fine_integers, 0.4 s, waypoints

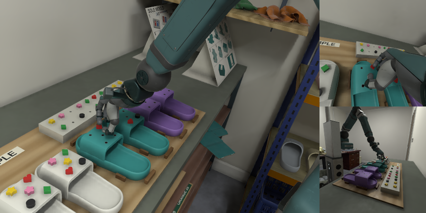R 150 -556 85, 27 0 -96, -25 -96 -7, 14, tips 17 26 107, 17 67 108, 7 43 74. Base. Camera 496 -75 518, -66 -57 -50, -71 68 16
15005,-55639,8548,-30530,4098,-4246,1395,1697,2646,10673,1734,6736,10769,662,4348,7438,0,0,0

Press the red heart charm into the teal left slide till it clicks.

14929,-55600,5768,-29792,4168,-3761,1442,1692,2641,10673,1730,6737,10774,664,4354,7370,-3,0,-2
